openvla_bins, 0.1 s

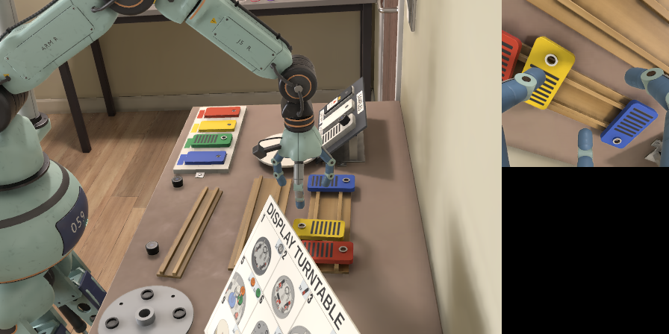R 110 44 1262, 9 84 53, 16 -54 83, 89, tips 0 -53 146, 45 26 147, -46 26 147. Base. Camera 803, -10 -84 -53

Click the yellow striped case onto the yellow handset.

133 135 124 129 130 128 161 128 128 128 128 128 128 128 128 128 128 128 128
